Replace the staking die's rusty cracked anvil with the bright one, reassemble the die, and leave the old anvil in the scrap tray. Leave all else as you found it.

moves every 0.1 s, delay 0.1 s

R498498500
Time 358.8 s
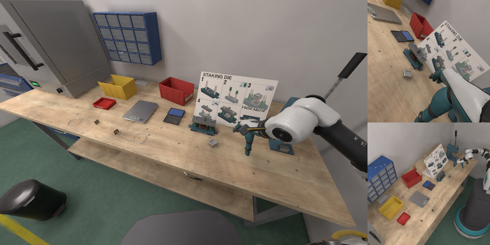C545 R562604327500600500494500600096t515488623i521606624m504606625r487607622l472604602e621575253 E495543

B498503505
B494509518
B489517534
B484525549
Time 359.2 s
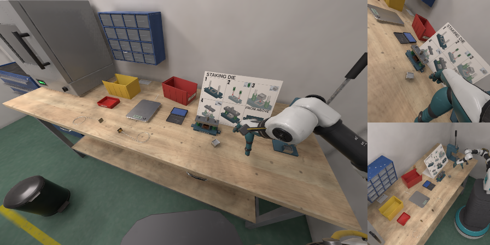C545 R561604327499600500494500600096t515488623i521606624m504606625r487607622l472604602e619576252 E495543

R494497499 B480530559
B477533565
B477533566
B479530560
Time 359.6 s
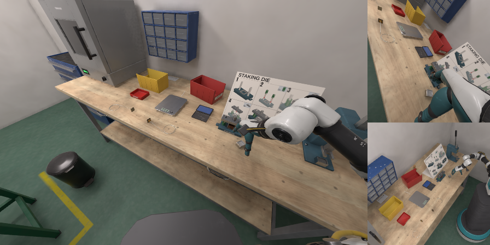C545 R562604327500600500494500600096t515488623i521606624m504606625r487607622l472604602e622576253 E495543

B483525550
B488517535
B494509519
hold
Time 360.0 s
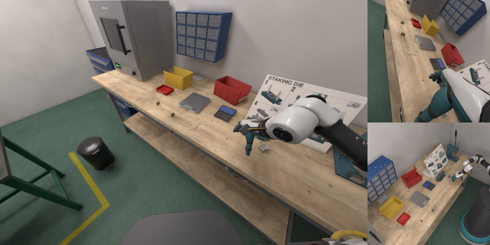C545 R563604328500600500494500600096t515488623i521606624m504606625r487607622l472604602e623574253 E495543

hold
hold
hold
hold
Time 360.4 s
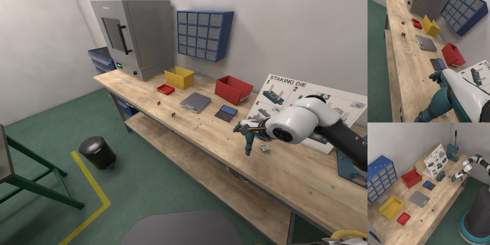C545 R562604327500600500494500600096t515488623i521606624m504606625r487607622l472604602e621575253 E495543

hold
hold
hold
E497499
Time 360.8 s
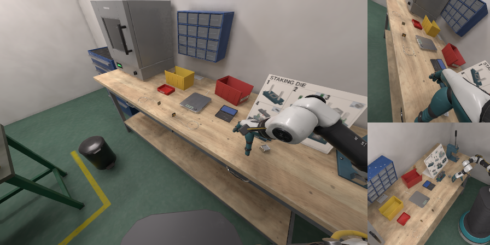C545 R562604327500600500494500600096t515488623i521606624m504606625r487607622l472604602e622575253 E495543

E480492
E449481
R497498500 E416469
E390459
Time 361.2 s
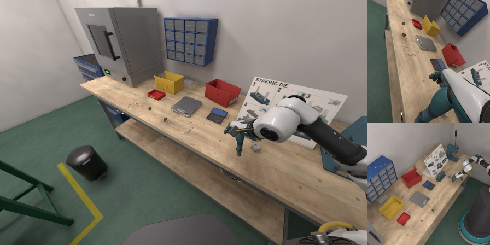C541 R544605336500600500477500597096t515488623i521606624m504606625r487607622l472604602e616577273 E485539

E380455
E387458
E412468
E446480
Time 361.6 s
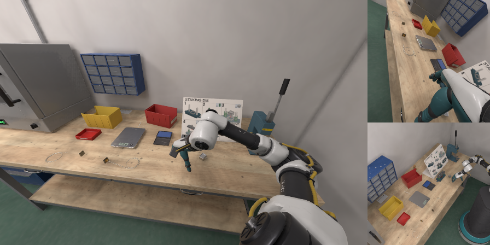C530 R489609342500600500434500575096t515488623i521606624m504606625r487607622l472604602e581581321 E458529

hold
hold
hold
hold
